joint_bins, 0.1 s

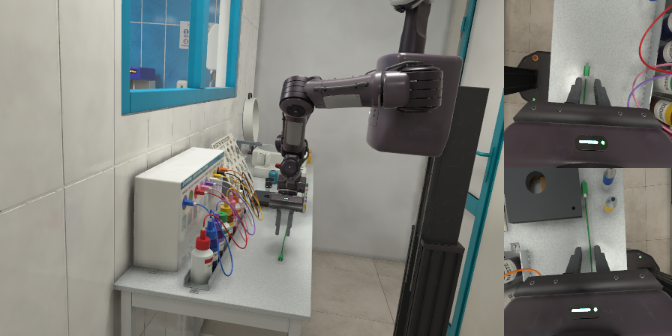R joints 86 38 -133 104 -69 -23 69, 366 -316 76, 0 -42 -91, -100 1 0, 23. L joints 84 -12 -130 80 -76 1 94, 371 40 82, 1 42 -91, 100 1 1, 23. Torso joints 863. Base. Camera 330 1217 555, 13 -97 -22, -99 -15 8

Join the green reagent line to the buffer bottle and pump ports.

127 128 128 127 129 128 127 54 126 128 128 126 128 126 127 53 128 128 128 128
